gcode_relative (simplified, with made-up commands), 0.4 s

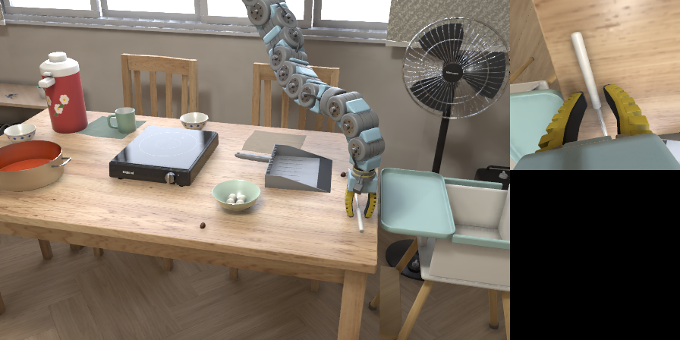R 553 406 7, 0 0 -100, 12 -99 0, 33. Base. Camera 1860 350 819, -87 -18 -46, -20 98 0

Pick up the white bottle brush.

G91 G1 X0.1 Y0.1 Z-0.4 A0.0 B0.0 C0.0 S0.8
